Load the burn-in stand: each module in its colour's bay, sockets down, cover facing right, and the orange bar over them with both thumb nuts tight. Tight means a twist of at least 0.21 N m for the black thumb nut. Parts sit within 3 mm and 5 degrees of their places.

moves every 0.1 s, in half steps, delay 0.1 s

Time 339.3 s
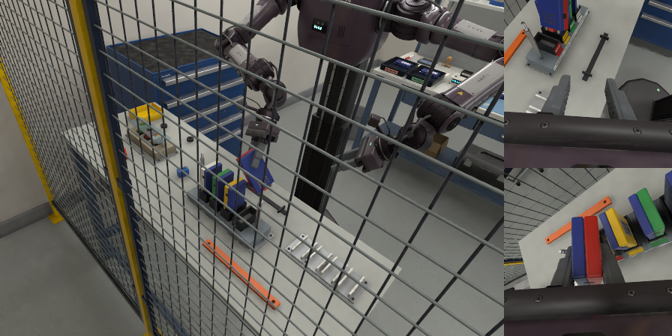C539 R512648436473577442455544578027e490599547 L571639436432567530541500591044e674560459

R497512481509488531500
R499512480509488531500
R499512480509488531500
R496514479509488531500
R496518479511486530500
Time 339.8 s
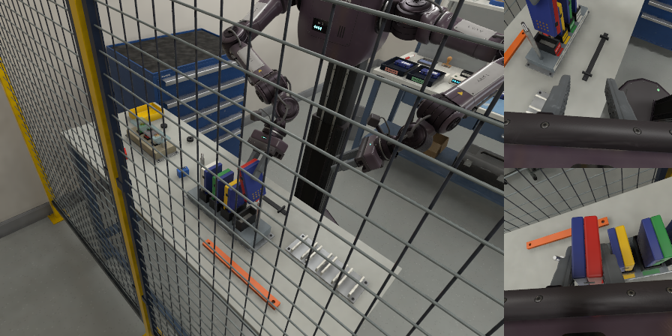C539 R511652430457571445436520575027e495592536 L571639436432567530541500591044e674560459

R498526483508488525500
R499534489504494518500
R499530498503496510500
hold
R500500504
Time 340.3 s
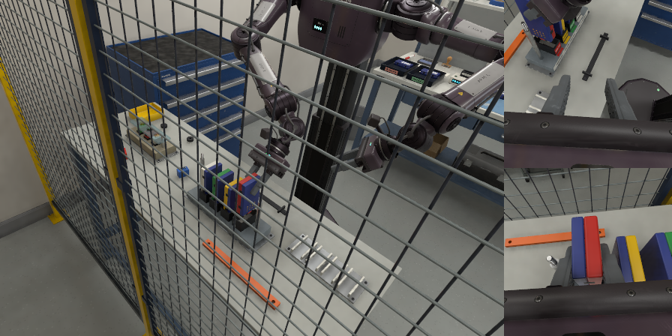C539 R511660425447565445428500569027e503589528 L571639436432567530541500591044e674560459

hold
hold
hold
hold
hold
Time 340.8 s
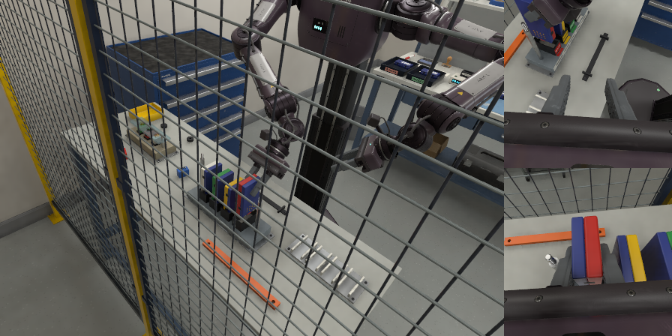C539 R511661425448565445428500569027e503589528 L571639436432567530541500591044e674560459

R501496506
hold
hold
hold
R500506504499500503500
R498512505
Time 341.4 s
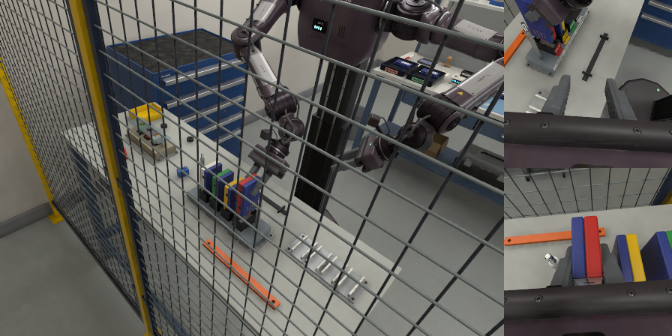C539 R511661425447565445428500569027e503589528 L571639436432567530541500591044e674560459

R498514505
R498516505
R500518504
R502518504
R500520504
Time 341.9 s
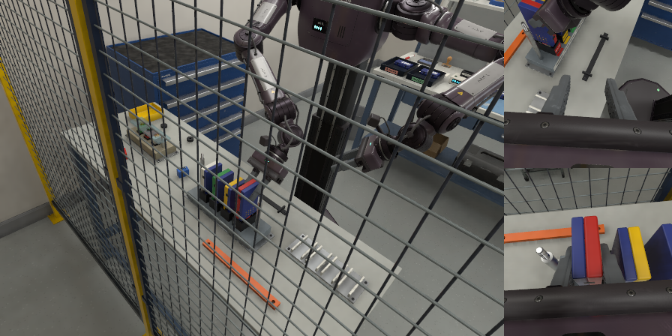C539 R510666425447564445428500569027e505590528 L571639436432567530541500591044e674560459

R500522504
R500522504
R500520504
R500510504
hold
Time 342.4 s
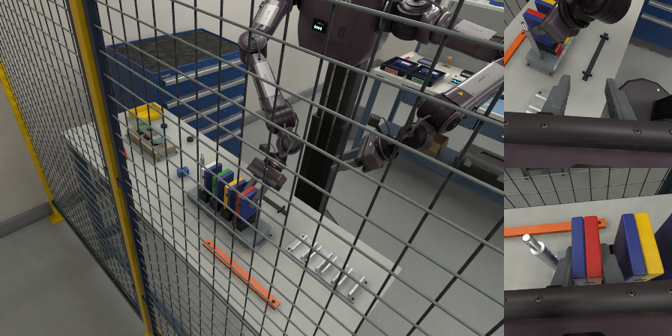C539 R510673425447564445428500569027e509592527 L571639436432567530541500591044e674560459

hold
R500500504500500500514
R500500504500500500512
hold
hold
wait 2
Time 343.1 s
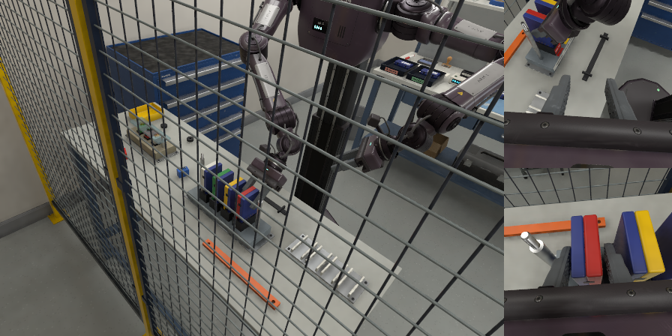C539 R510673425447564445428500569039e509593527 L571639436432567530541500591044e674560459

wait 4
R497496504
hold
hold
hold
R510466515
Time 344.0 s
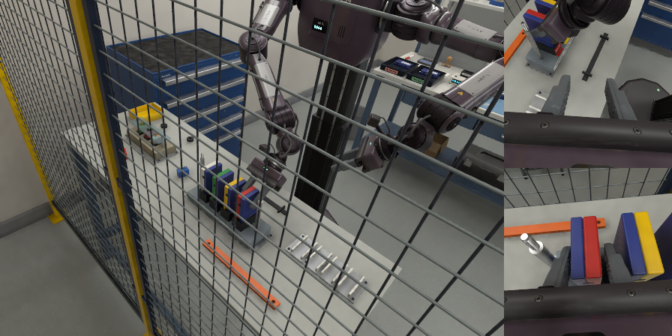C539 R510673425447564445428500569039e509592527 L571639436432567530541500591044e674560459

R521432528
R527414536500498500500
R529410539500494500500
R526430543500482500500
R522458547500468500500
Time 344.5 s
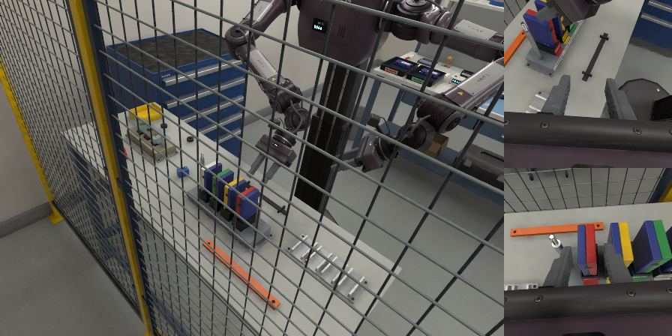C539 R517654433450564442425500566039e498590532 L571639436432567530541500591044e674560459

R515476548501464502500
R514486546501464502500
R515490548502462499500
R515490548502462499500
R515488548502462499500
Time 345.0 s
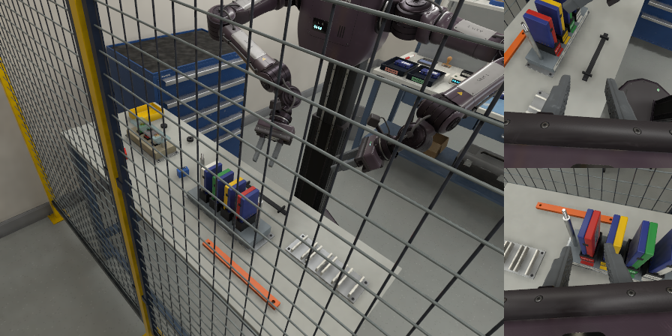C539 R521649445472565429407499536039e481579542 L571639436432567530541500591044e674560459

R515488548502462499500
R515490548500464500500
R515490548500464500500
R515490548502462499500
R516490550502462499500
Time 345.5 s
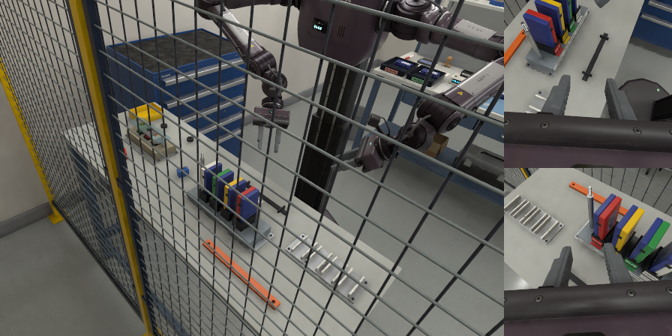C539 R525646458498565424400499502039e471565552 L571639436432567530541500591044e674560459

R516490550500462500500
R514488551500464500500
R514488551502464499500
R514490551502462499500e486494552
R514490551500462500500e488502553
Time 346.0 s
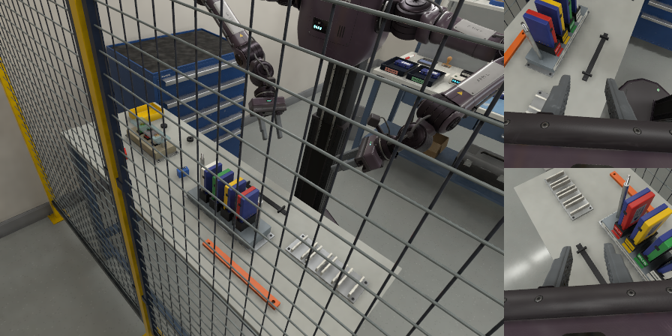C539 R530643472525566429406499466039e465558565 L571639436432567530541500591044e674560459

R515490553500464500500e491496545
R513490554502464499500e496494538
R515490553502464499500e496500538
R513490547500466500500e497498530
R510492542502472499500
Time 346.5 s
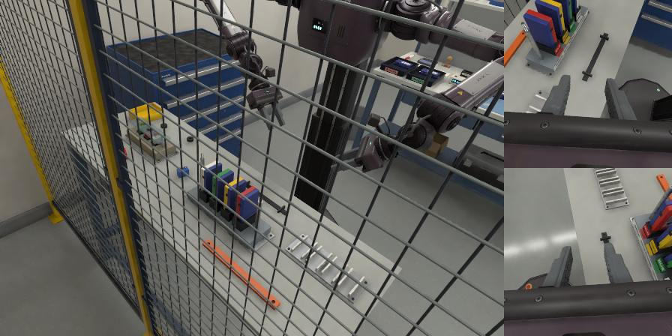C539 R534641486548567443423500436039e463557579 L571639436432567530541500591044e674560459

R504494525502484499500
R503498510500494500500
hold
hold
R499500503
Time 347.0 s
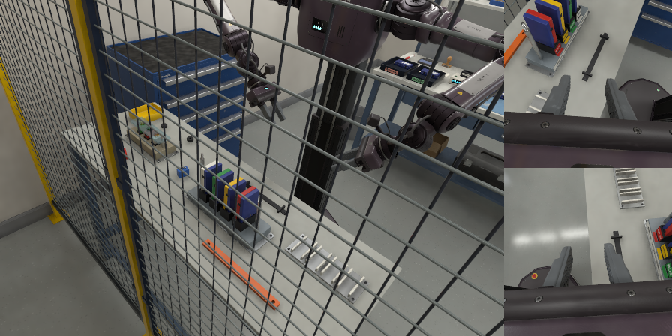C539 R535640489554567448430500428039e462556582 L571639436432567530541500591044e674560459

hold
R499500503
R499502503
hold
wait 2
B502502497
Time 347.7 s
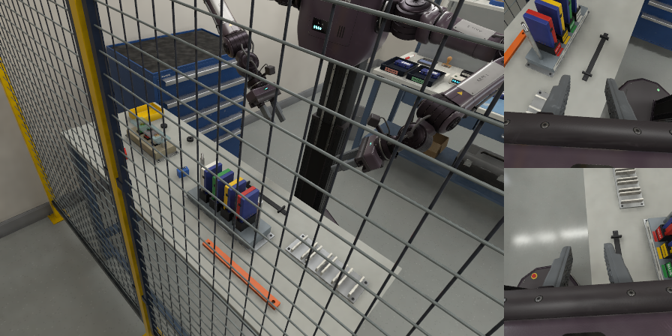C539 R534641489553567448430500428039e462556582 L571639436432567530541500591044e674560459

B509505486
B518510471
B527515458
B534519447
B540521437
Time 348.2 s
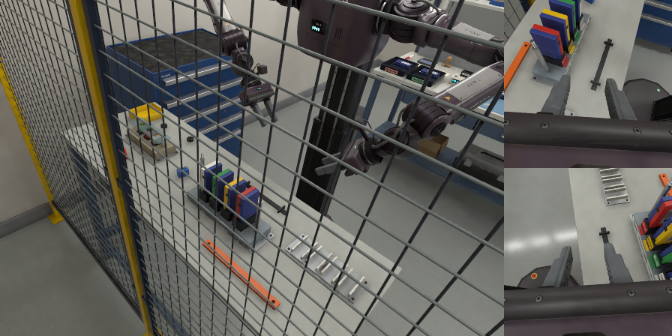C539 R525640486548567443423500436039e463556584 L557638429435567537550501587044e664561445

B544522431
B545523429
B544522430
B542521435
B537519442
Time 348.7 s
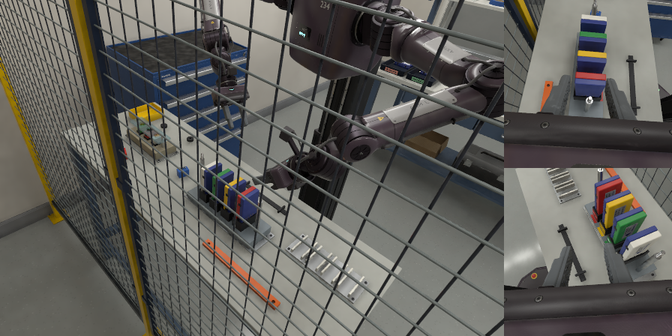C539 R499641479531567432409500458039e465556591 L514639416448567553571500570044e624560405

B530516452
B522512464
B513507479
hold
hold
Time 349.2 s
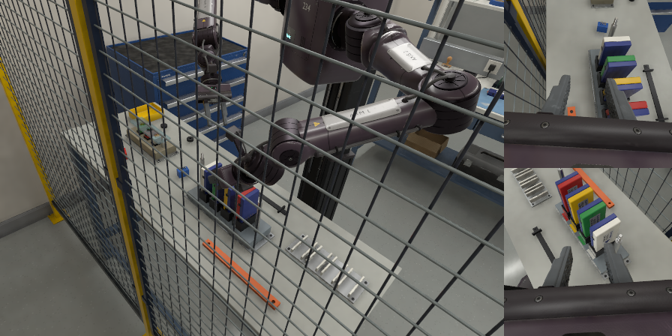C539 R485641479522567429404500471039e467556596 L491639414456567560580500560044e594560385

hold
hold
hold
hold
hold
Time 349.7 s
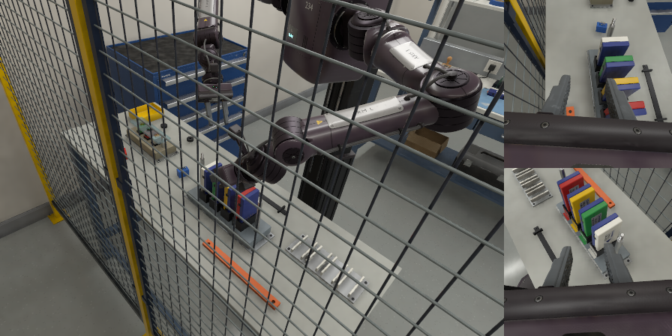C539 R485641480522567429404500471039e467556595 L492639415455567559580500560044e593560385

hold
hold
hold
L511526486500496500503
L521556465500494500500
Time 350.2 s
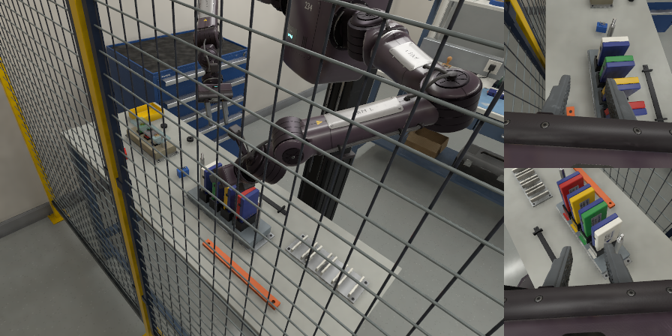C539 R486640480522567429404500471039e467556595 L492639415455567559580501560044e593560385

L528574453500492500500
L532582448500490500500
L534584447500488500495
L532582448498488501500
L532584448498490501500
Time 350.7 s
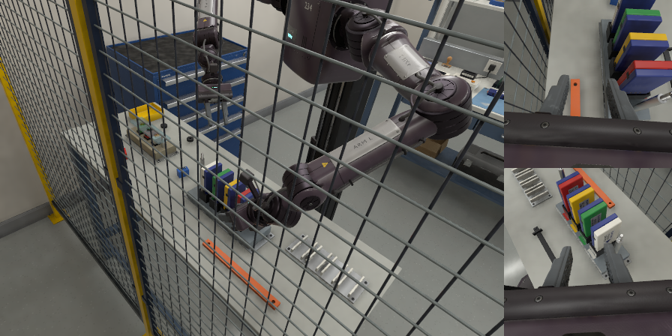C539 R485641479522567429404500471039e467556595 L500661400450567555574500567047e592564385

L533582450500490500505
L529572454500490500500
L524560463497492499500
L515532481
L505508497
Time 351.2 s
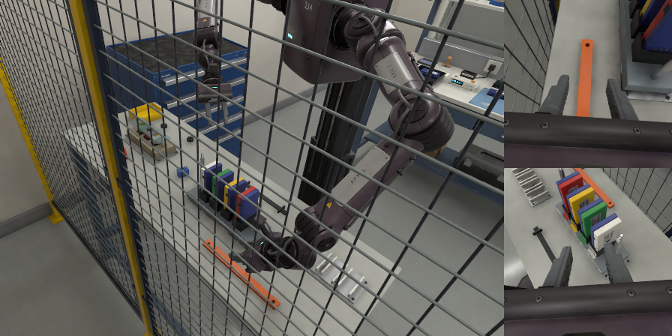C539 R485641479522567429404500471039e467556595 L508681388446567551569500573047e587572386

hold
hold
hold
hold
L500522500
L500544500501500502500
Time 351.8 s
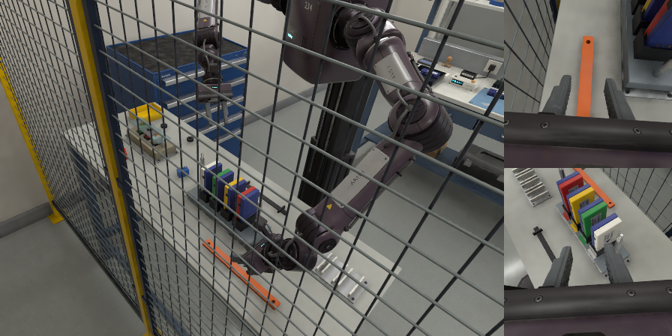C539 R485641479522567429404500471039e467556595 L508682388446567550568500573042e587573386

L501548502
L501538502
L501530502
L502524504
L502512504
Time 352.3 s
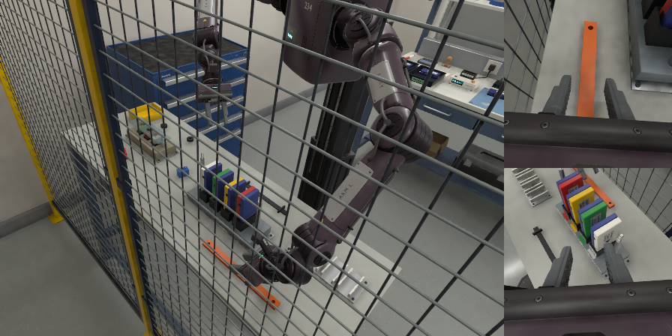C539 R485641479522567429404500471039e467556595 L507693387446567551568500573042e581582388

hold
hold
hold
L501506502
L501516502
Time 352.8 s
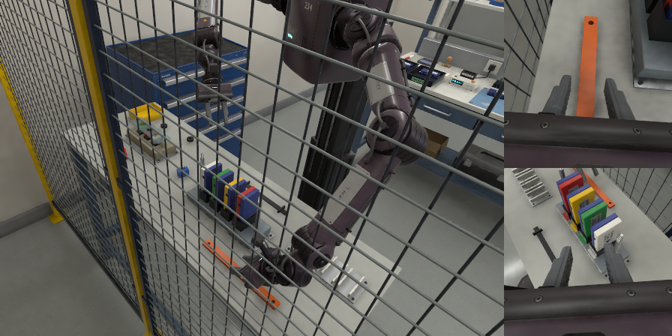C539 R485641479522567429404500471039e467556595 L508695387445567551568500573042e580583389

L500518504
L501516502499498498500
L501514502
L501508502500500500500
L501502502
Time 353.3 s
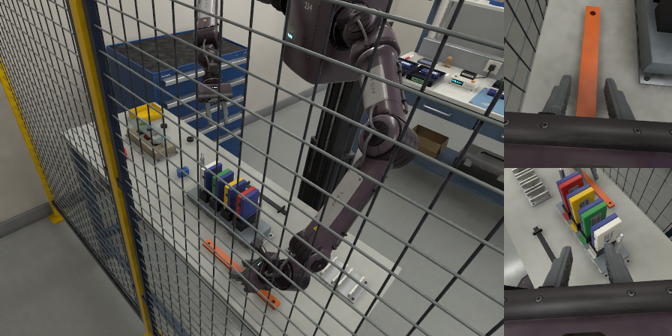C539 R485641479522567429404500471039e467556595 L507700387446567551568500573042e578587390

hold
hold
L502498504500500500470
hold
L501498502
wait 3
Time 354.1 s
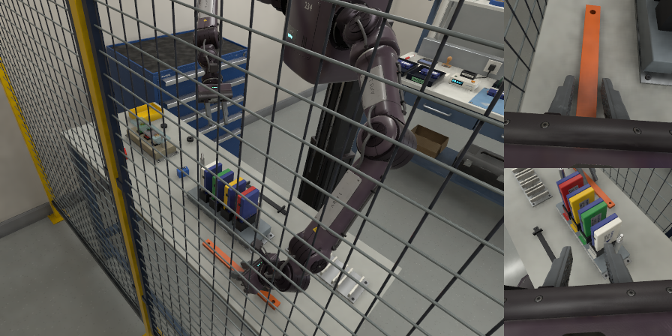C539 R485641479522567429404500471039e467556595 L507700387446567551568500573026e577588391

hold
hold
L502476504
L502454504
L501432502
L501418502
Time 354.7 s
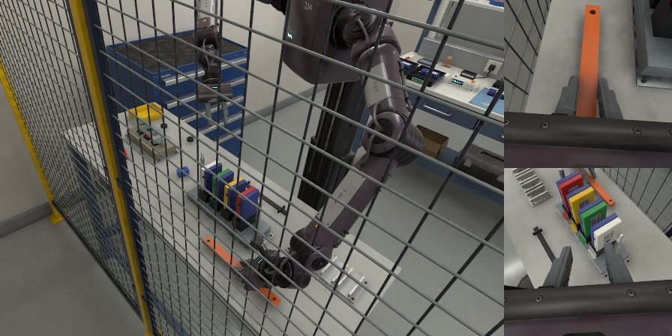C539 R485641479522567429404500471039e467556595 L507696387446567551568500573023e580584389

L501416502
L502430504
L502458504
hold
hold
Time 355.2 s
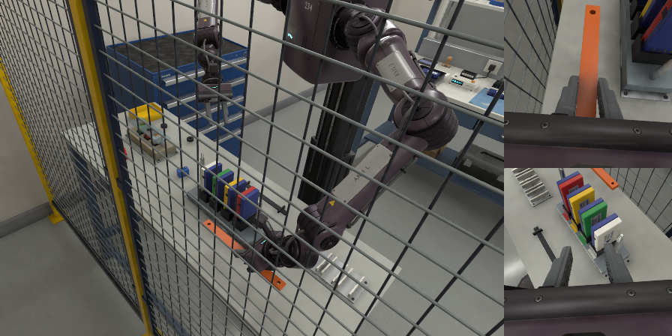C539 R485641480522567429404500471039e467556595 L508678387446567551568500573023e588571386

hold
L496474524
L493448548
L491432563
L488428569
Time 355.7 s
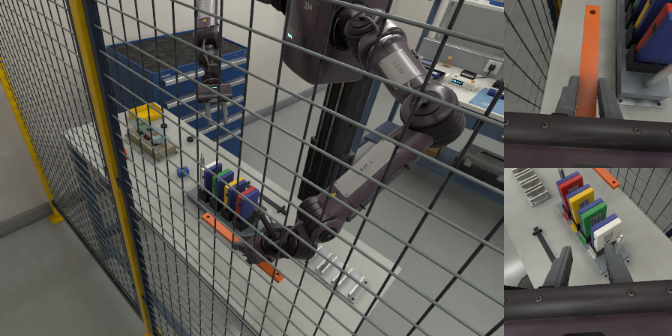C539 R485641479522567429404500471039e467556595 L506673392446567551568500573023e592567386

L486430574500502500500
L485432577
L486438579
L483444582
L485452590501502502500
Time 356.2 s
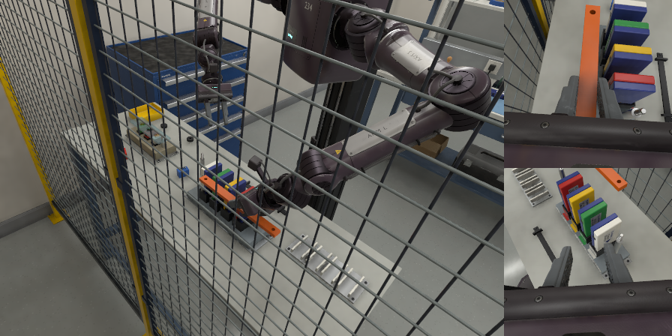C539 R485641479522567429404500471039e467556595 L502655412446567551568500573023e600560387

L484458593
L483468596
L483478591
L488502566
L495522538
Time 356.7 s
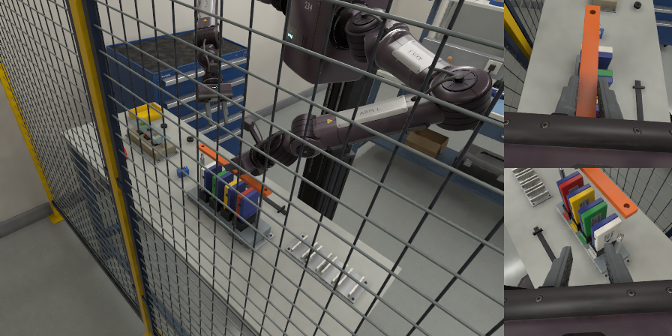C539 R485641480522567429404500471039e467556595 L497645437446567551569500573023e599560387

L500526518
L502520504
L503518501500502500500
L504514503
L501508502
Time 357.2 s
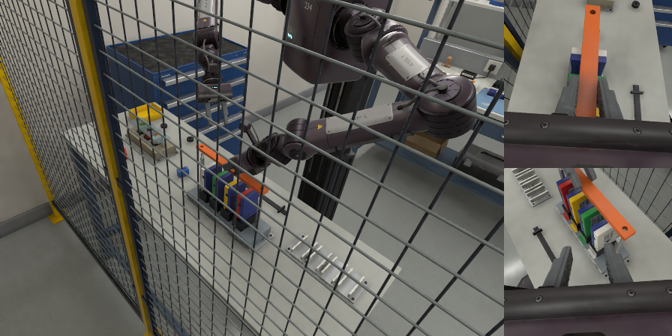C539 R485641479522567429404500471039e467556595 L496651442446567552569500572023e595564386

hold
hold
hold
L504502503500498500500
L504506503e492498497
L504508503
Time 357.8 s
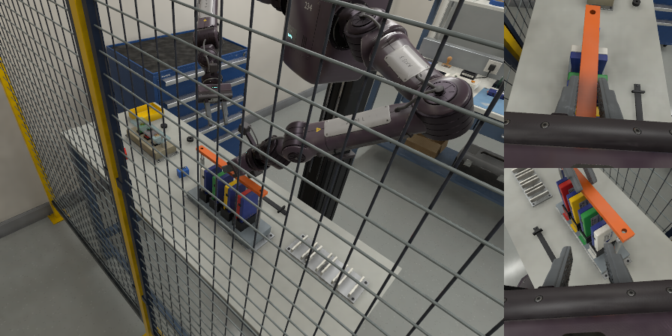C539 R485641479522567429404500471039e467556595 L496653442446567551569500572023e594565386

L500506500
L503510501
L503508501
hold
hold
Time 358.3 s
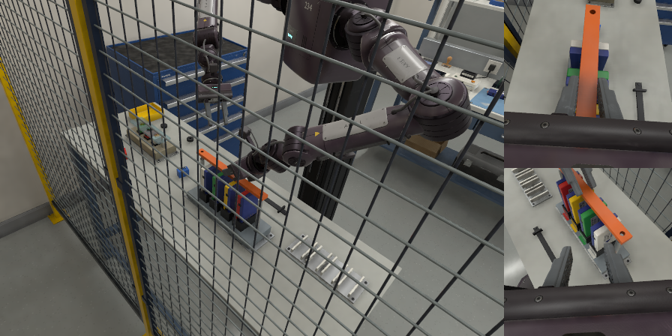C539 R485641479522567429404500471039e467556595 L496656441446567551569500572023e592565386

hold
L501506502
L501516502
L502518504
L503516501
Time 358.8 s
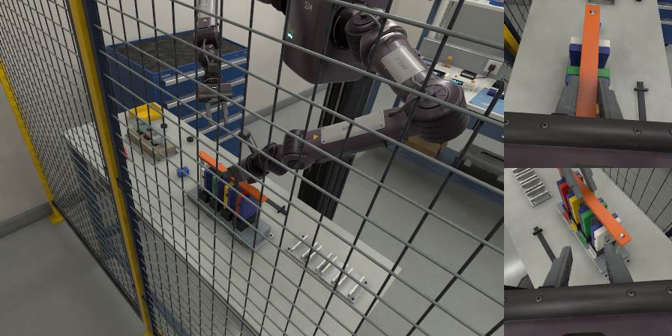C539 R485641480522567429404500471039e467556595 L496658442446567551569500572023e591566386

L503510501
hold
hold
L502500504500500500519
hold
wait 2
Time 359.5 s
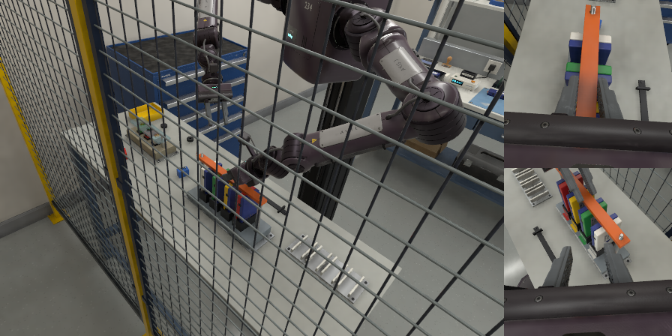C539 R485641479522567429404500471039e467556595 L496660441446567551569500572023e590567386

hold
hold
hold
hold
L501468502
L501440502
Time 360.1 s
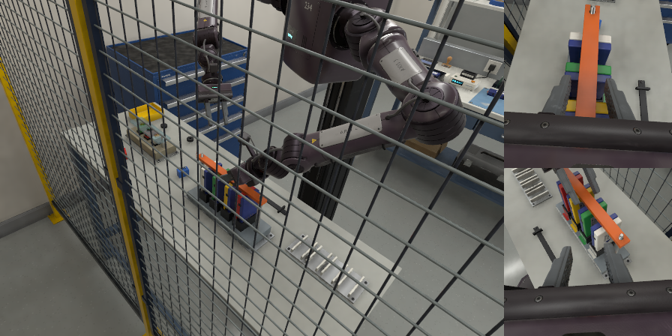C539 R485641479522567429404500471039e467556595 L496660442446567552569500572042e590567386

L503434501
L504442503
L502466504
L501490502
hold
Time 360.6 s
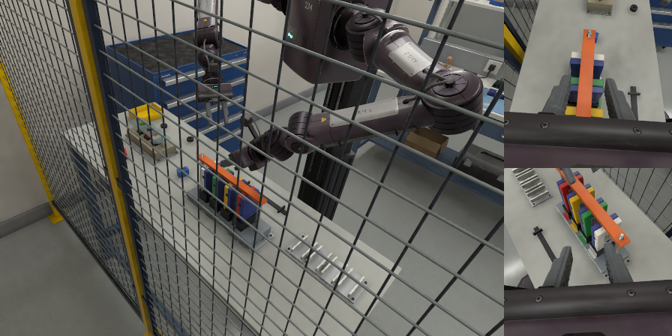C539 R486641480522567429404500471039e467556595 L496646442446567551569500572042e597562386

hold
B501499500
L502498504 B503493500
B509482499
B515469498
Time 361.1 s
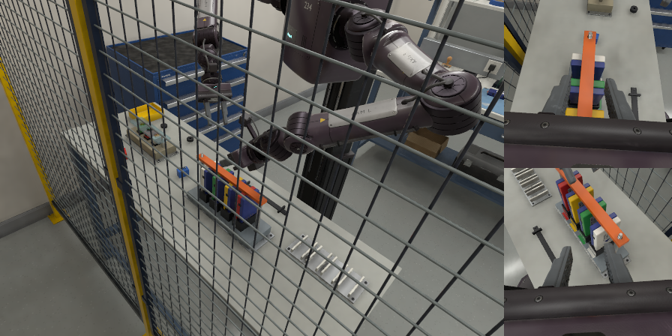C539 R485640480521567429404500471039e466556596 L495647442446566552569500572042e596562387

B520459497
B523451496
B525447496
B525448496
B524452497
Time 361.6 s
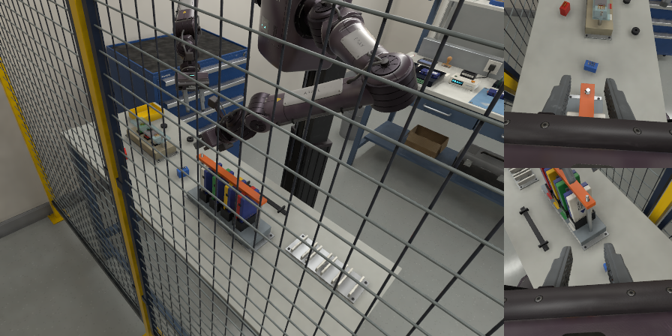C539 R462641502521566428404500472039e448556615 L472646464447567552570500571042e575562404

B520458497
B515468498
B510480498
B504492499
hold
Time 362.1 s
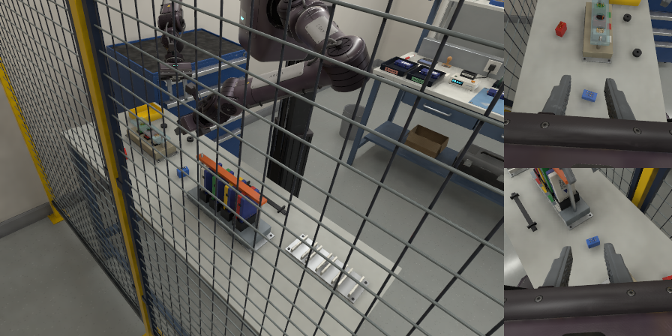C539 R447641517520566428404500473039e432556631 L457646478448567552571500571042e557562419

hold
hold
hold
hold
hold
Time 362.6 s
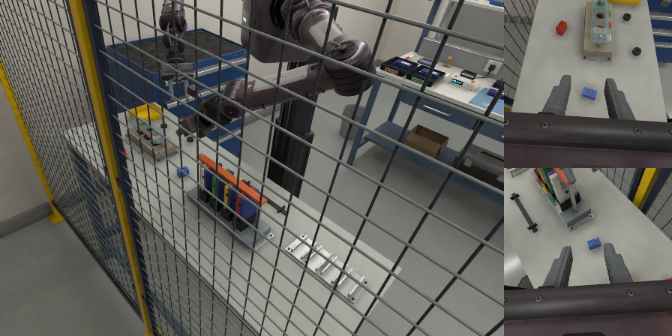C539 R449640515520567428404500473039e432556631 L458647476447567553571500571042e557562419

hold
hold
hold
R472498516500504500500 L489512519499492494506
R437496536500506500500 L473526540497482486500
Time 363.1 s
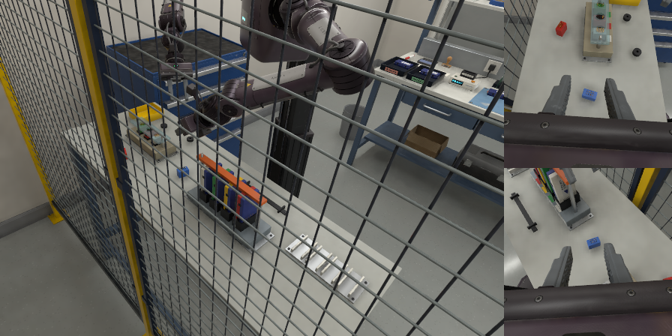C539 R448640516520567428404500473039e432556631 L458647477447567552570500572042e557562420

R414496547500508500500 L462534555496476482500
R407496551500510500500 L460538558494474479500
R408496553500510500500e520502530 L468540561494474479500
R409494550500510500500e515506526 L477538561494474479500
R409496550500510500500 L487536563494472479500
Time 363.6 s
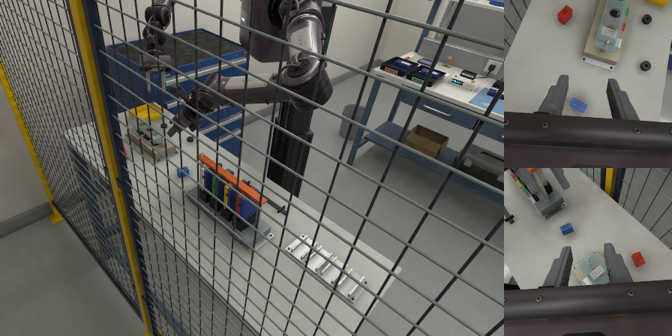C539 R423640528514567427402500482039e438555641 L447657492451579537551491586048e538573419

R411496549501510502500 L492532564495472480500
R421496544501508502500 L496532569496474478500
R437496534500506500500 L500530572496474478500
R463498521500504500500 L505528572494472479500
L509528572494472479500
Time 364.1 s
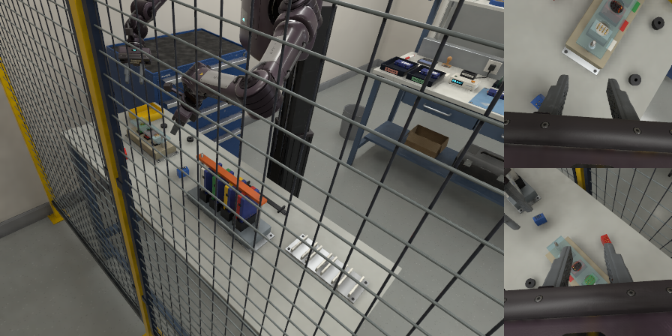C539 R401639539508567426401500489039e440555644 L445667511461589522525487596048e513587429

L514528573496474479500e418540581
L517526574496472479500e427538590
L516526572494472479500
L514528573496472478500
L514532569496474478500e454522599
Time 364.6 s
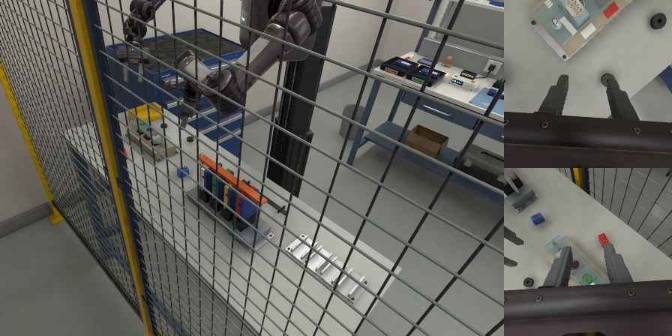C539 R401639540508567426401500490039e440555644 L448675532476597509497490599048e492598452

L514534560496474478500e454506592
L515546544495472480500e471506580
L513556527495474480500
L511556513497478481500
L507550501497482486500
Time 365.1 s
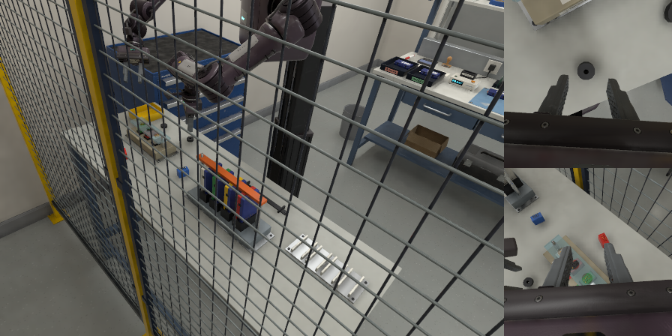C539 R401639540508567426401500490039e440555644 L451688545495600501470498595048e483603476

L505530497499490494500
hold
L502498499500500500500
hold
hold
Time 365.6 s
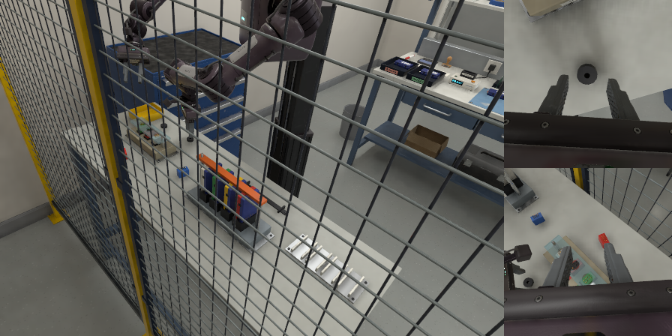C539 R401639540508567426401500490039e440555644 L451693545500600500464500593048e483605481

hold
hold
R503496496 L503498496
R504496496 L504500496
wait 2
L502498499
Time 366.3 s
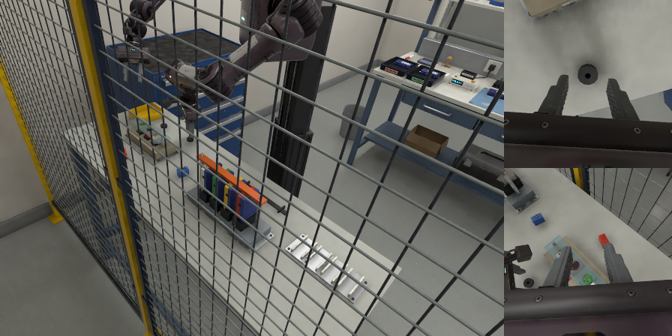C539 R401639539508567426401500490039e440555644 L451693545500600500464500593048e483605480

hold
L502508499
R504498498 L504524498
L505532497
L504530498
L502522499
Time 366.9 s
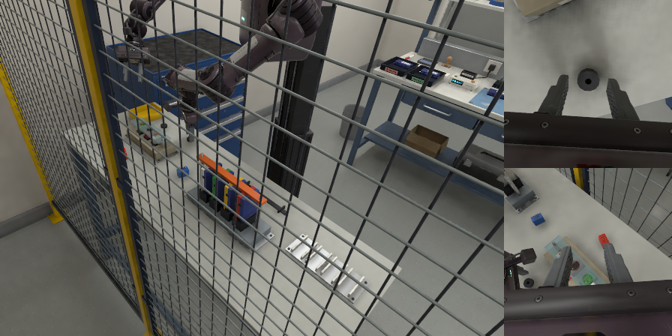C539 R401639539508567426401500490039e440555644 L451699544500600500464500593048e484606481

L502514499
L502508499
hold
hold
L504498498500500500470
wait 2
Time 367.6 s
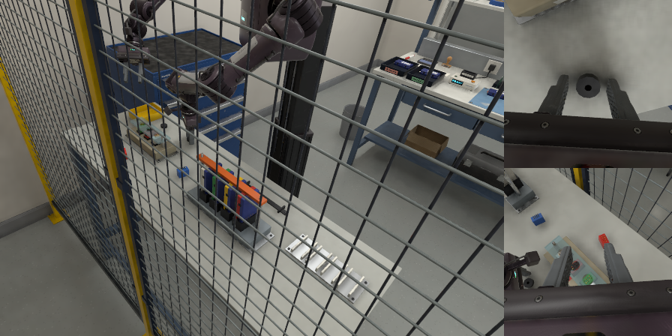C539 R401639539508567426401500490039e440555643 L451702544500600500464500593048e485607482

hold
hold
hold
hold
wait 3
L504464498
